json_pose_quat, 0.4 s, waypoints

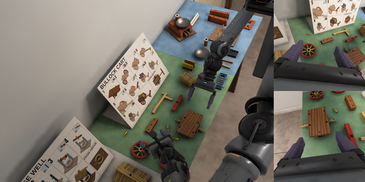R 331 -90 74, 0 76 -65, 100 0 0, 94. L 413 232 170, 69 -44 -57, -53 -85 0, 94. Base. Camera 76 681 1234, 39 -48 -79, -85 -51 -12
{"right": {"position": [0.331, -0.090, 0.074], "rotation": [0.297, -0.639, -0.644, -0.298], "gripper": 0.094}, "left": {"position": [0.413, 0.232, 0.170], "rotation": [0.128, 0.852, -0.245, 0.444], "gripper": 0.094}, "base": [0.000, 0.000, 0.000]}

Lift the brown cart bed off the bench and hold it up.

{"right": {"position": [0.331, -0.073, 0.074], "rotation": [0.298, -0.638, -0.645, -0.298]}, "left": {"rotation": [0.129, 0.852, -0.244, 0.444]}}
